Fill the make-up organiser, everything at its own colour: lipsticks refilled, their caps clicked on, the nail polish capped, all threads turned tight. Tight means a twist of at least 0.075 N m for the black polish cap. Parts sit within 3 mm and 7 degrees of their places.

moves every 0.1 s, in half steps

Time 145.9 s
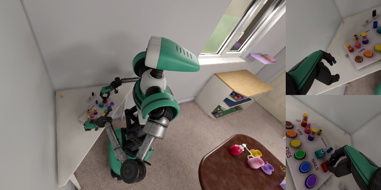C545 R460738454499600498400499492011t515533624i525559625m506559625r490542557l478542551e562682492 L455726367499600501596501472038t515479625i524427626m506427626r490460566l479461560e523664287

R500500498502578500500t499500500i500499500m501500500r500499500l500499500e534546370
R498500498502544498500t500499500i500501500m500501500r500499501l500499501e506520444
R498500498500504498500t500498500i500501500m500502500
R498500500500478500500t501498500i500502500m499502500
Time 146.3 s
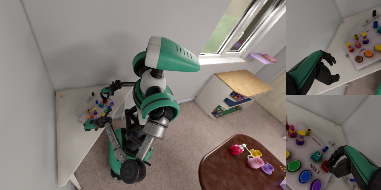C545 R460737454499600499401499516015t514530625i525561626m506561626r490541557l478541552e566687477 L455726367499600501596501472038t515479625i524427626m506427626r490460566l479461560e523664287

R500500500500470500500t501498500i500503500m500503500
R500500500500470500500t501497500i500503500
R500500500500470500500
R500500500500452500500t500499500i499502500m500502500r500500503l500500502e473468572
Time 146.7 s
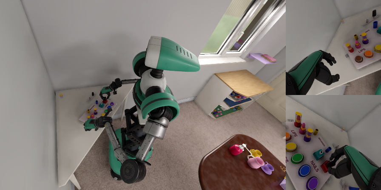C545 R460738454499600499400499490022t515527625i525564626m506564626r490541557l478541552e563683488 L455726367499600501596501472038t515479625i524427626m506427626r490460566l479461560e523664287

R500500498500422498500l500500503e457458589
R500500500500398500500t500501500l500499504e424434617
R500500498498390500500r500500505l500500503
R500500500498390500500l501498503e364400610
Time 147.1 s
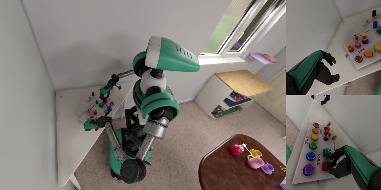C545 R460738453500600500432500426022t515528625i524565626m506565626r490540562l478540556e548670511 L455726367499600501596501472038t515479625i524427626m506427626r490460566l479461560e523664287

R498498502498388500500r500500504l501499503e373430561
R498498502498386500500r500500502l501499503
R498496500498382500500r500500502
R500496500498378500500
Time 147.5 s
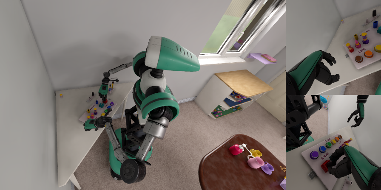C545 R460738453499600500509500400022t515528625i524565626m506565626r490540566l479539559e524662518 L455726367499600501596501472038t515479625i524427626m506427626r490460566l479461560e523664287

R500498498498378500500
R500498498498382498500t500503500i500496500m501497500
R500498498500400498500t500506500i500494500m501495500
R500498498500426498500i500494500m500495500
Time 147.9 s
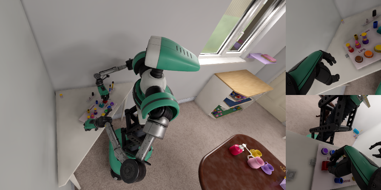C545 R460738453499600500576500435016t515531625i524561626m507562626r490540566l479539560e509670509 L455726367499600501596501472038t515479625i524427626m506427626r490460566l479461560e523664287

R500498498500460498500t500505500i500493500m500494500
Rt500504499i499497499m500498499
Rt500510497i499495498m500496498r500500498l500500498
Rt501516494i498493496m499494496r500500497
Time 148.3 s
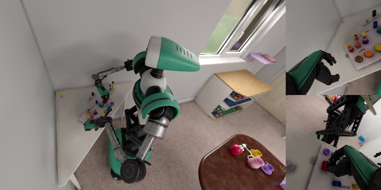C545 R460738453500600500583500444013t516532625i524560626m507561626r490540565l479539559e506672506 L455726367499600501596501472038t515479625i524427626m506427626r490460566l479461560e523664287

R500500500500504500500t501517494i498492497l501500497
R500500500500526500500t501517494i498491497m499492496r500500497l501501497
R500500500500552500500t501516495m500492497r500500497
R502500500500578500500l501500498
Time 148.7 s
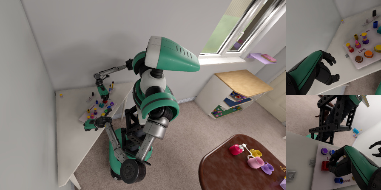C545 R460738453500600500565500424012t515533624i524559625m506561625r490540561l479540555e509670509 L455726367499600501596501472038t515479625i524427626m506427626r490460566l479461560e523664287

R502500500500596500500t501514496i499492498m500493498r500500497l500500498
R500500500500604500500t501512497i499493498l500500498e572464544
R500500500500606502500t501514496m500493497r500500497l500500498
R500502502500608502500t502516495i498492497m500492496r500501497l500501498e571456533
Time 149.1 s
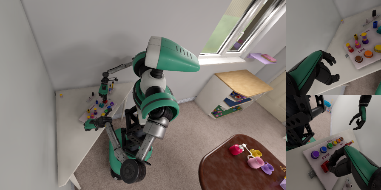C545 R460738453500600500496500400012t514533624i524559626m506560626r490540559l479540553e523663517 L455726367499600501596501472038t515479625i524427626m506427626r490460566l479461560e523664287

R500502502500608500500t502517494e569466521
R500502500500604500500e578496500
R500500498500602502500r499501499l500501499e603544467
R500500498502604502500
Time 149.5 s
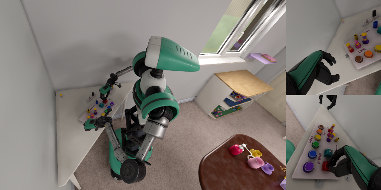C545 R460738453501600498428499430012t514533624i524558625m506560625r490541557l478541552e540662517 L455726367500600501596501472038t515479625i524427626m506427626r490460566l479461560e523664287

R500500502502606502500e636612371
R498500502502608500500t503517495r500502499
R498500502502606500500t503514496i498494498m500493498r500501499
R498500500502590500500t501505499i499498499m500497499r500501500e552562343
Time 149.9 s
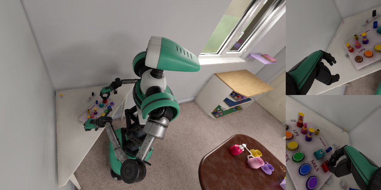C545 R460738454499600498400499491012t514533624i524558625m506561625r490543556l478542551e564684487 L455726367499600501596501472038t515479625i524427626m506427626r490460566l479461560e523664287

R500500498502564498500t500499500i500501500m500501500r500499500e520532406
R500500500502516498500t500499500
R500500502502472500500t500498500i500502500m500502500r500499500e485482560
R500502502500460500500t500498500i500502500m500502500
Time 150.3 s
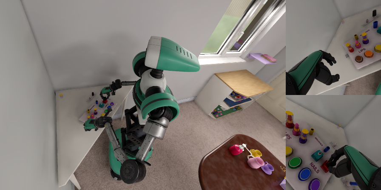C545 R460738454499600499400499503016t514530625i524560625m506563626r490542556l478542551e565686481 L455726367499600501596501472038t515479625i524427626m506427626r490460566l479461560e523664287

R500500500500466500500t500497500i500504500m500504500
R500500498500472500500m500503500
R500500498500474500500i500504500r500500502l500499501
R500500500500474500500t501500500r500500504
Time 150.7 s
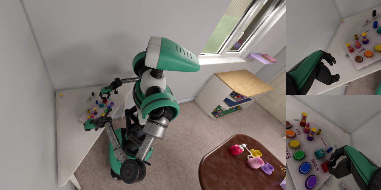C545 R460738454499600499401499483023t514528625i524565626m506566626r490541557l478541552e561681493 L455726367499600501596501472038t515479625i524427626m506427626r490460566l479461560e523664287

R500500500500474500500t501504500i499497500m500497500r500499510l501498508
R500500500500470500500t501507500i499494500m500494500l501498508
R500498500498470500500
R500498502498496500500t500506500i500494500m500494500
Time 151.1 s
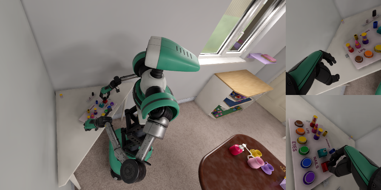C545 R460738454499600499407499464015t515531625i523561626m507562626r490540566l479539560e556675503 L455726367499600501596501472038t515479625i524427626m506427626r490460566l479461560e523664287

R500500500500528500500t500504499i500498499m500498499
R500500498500556500500t501510496i499496498m500496497r500500498l500500498
R500500498500570500500t501511496i499496498m499496497
R500500500500558500500t501504499i500498500m500498500r500500499l500500499
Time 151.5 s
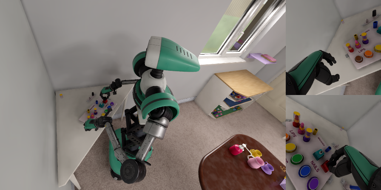C545 R460738454499600498400499503013t514533624i524560625m506562625r490540565l479539558e564684487 L455726367499600501596501472038t515479625i524427626m506427626r490460566l479461560e523664287

R500498500502532500500t501498501i500500501m500500501r500500501l500500501
R500500502502518500500t501497501i500501501m500501501l500500502
R500500502500514500500t501497501i500502500m500502500
R500500500500514498500t500497500i500503500m500503500e499506485
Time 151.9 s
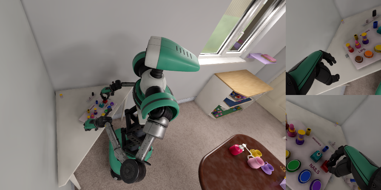C545 R460738454499600499401499517018t515529625i524561626m506563626r490540566l478539560e566687477 L455726367499600501596501472038t515479625i524427626m506427626r490460566l479461560e523664287

Rt500495500i500506500m500505500e495500503
R500500498500478500500t500498499m500503499
R500500500500442500500i500503499m500501499
R500500502500414500500t500501499i500500499e445432656
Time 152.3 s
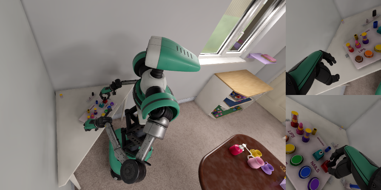C545 R460738454500600499400500501025t515526625i524567626m506567626r490540566l478539560e563684486 L455726367499600501596501472038t515479625i524427626m506427626r490460566l479461560e523664287

R500500502500400500500t500501500e422418655
R500500500498396500500t500501500e418424618
R498498498496394499500m500499500e400422595
R498496498498392500500e378414585
